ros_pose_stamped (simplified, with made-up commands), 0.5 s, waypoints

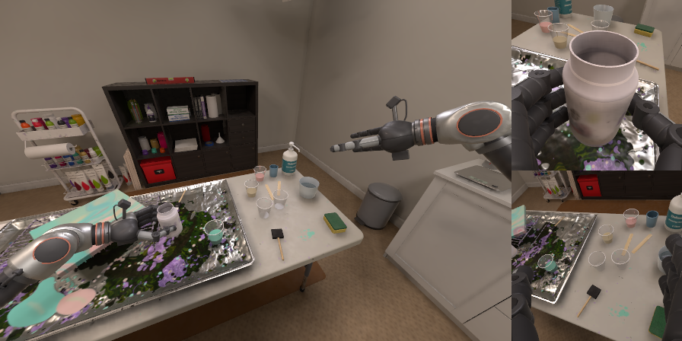R 544 -375 449, 72 51 -47, 49 -85 -16, 126, tips 0 -75 145, 23 74 147, 0 74 147, -23 74 147. L 579 194 208, 39 -86 -33, -91 -41 0, 54, tips 0 37 145, 23 -33 146, 0 -35 146, -23 -34 146. Base. Camera 138 -17 653, 83 -16 -53, -19 -98 0
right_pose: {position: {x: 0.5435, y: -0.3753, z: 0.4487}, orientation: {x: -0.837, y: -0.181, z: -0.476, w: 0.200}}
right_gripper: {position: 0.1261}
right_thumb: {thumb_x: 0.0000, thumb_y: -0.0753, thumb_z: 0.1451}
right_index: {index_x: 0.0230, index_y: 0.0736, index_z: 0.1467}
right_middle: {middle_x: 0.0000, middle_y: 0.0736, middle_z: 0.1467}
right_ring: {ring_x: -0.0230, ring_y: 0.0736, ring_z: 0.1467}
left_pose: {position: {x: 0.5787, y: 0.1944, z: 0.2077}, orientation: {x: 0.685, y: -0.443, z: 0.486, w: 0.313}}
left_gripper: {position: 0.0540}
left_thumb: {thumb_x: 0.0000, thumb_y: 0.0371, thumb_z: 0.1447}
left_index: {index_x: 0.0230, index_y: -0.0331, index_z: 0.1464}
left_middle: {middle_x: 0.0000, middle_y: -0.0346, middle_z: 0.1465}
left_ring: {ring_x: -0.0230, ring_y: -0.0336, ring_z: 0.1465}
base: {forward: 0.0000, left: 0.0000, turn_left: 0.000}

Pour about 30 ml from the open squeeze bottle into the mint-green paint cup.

right_pose: {position: {x: 0.5434, y: -0.3753, z: 0.4488}, orientation: {x: -0.837, y: -0.181, z: -0.476, w: 0.200}}
left_pose: {position: {x: 0.5904, y: 0.1596, z: 0.1735}, orientation: {x: 0.752, y: -0.491, z: 0.368, w: 0.240}}
left_gripper: {position: 0.0393}
left_thumb: {thumb_x: 0.0000, thumb_y: 0.0139, thumb_z: 0.1390}
left_index: {index_x: 0.0230, index_y: -0.0214, index_z: 0.1445}
left_middle: {middle_x: 0.0000, middle_y: -0.0219, middle_z: 0.1445}
left_ring: {ring_x: -0.0230, ring_y: -0.0209, ring_z: 0.1444}
base: {forward: -0.0001, left: 0.0000, turn_left: 0.000}
